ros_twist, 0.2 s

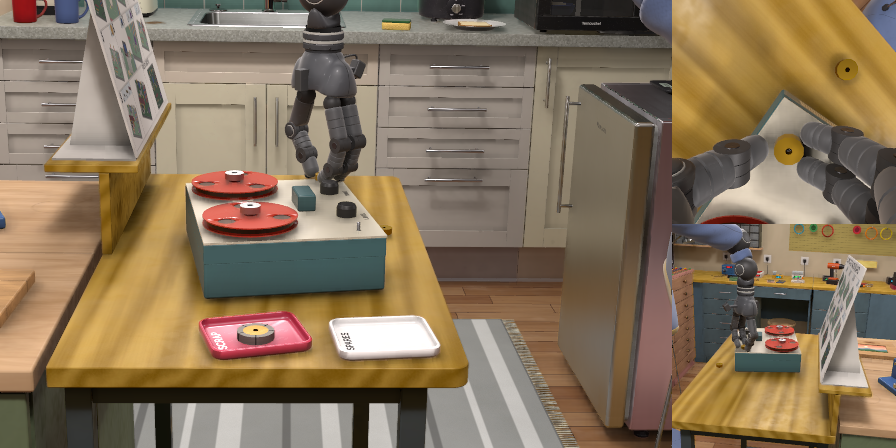R 679 -167 104, -1 0 -100, -81 59 0, 24, tips 0 -24 177, 15 22 178, -15 22 178. Base. Camera 355 1443 512, 18 -94 -29, -98 -19 2

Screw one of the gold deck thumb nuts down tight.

twist: {linear: {x: 0.003, y: 0.005, z: 0.001}, angular: {x: 0.01, y: 0.00, z: 1.77}}
gripper: {position: 0.023}
thumb: {thumb_x: 0.000, thumb_y: 0.000, thumb_z: 0.000}
index: {index_x: 0.000, index_y: 0.000, index_z: 0.000}
middle: {middle_x: 0.000, middle_y: 0.000, middle_z: 0.000}
cmd_vel: {linear: {x: 0.000, y: 0.000}, angular: {z: 0.00}}
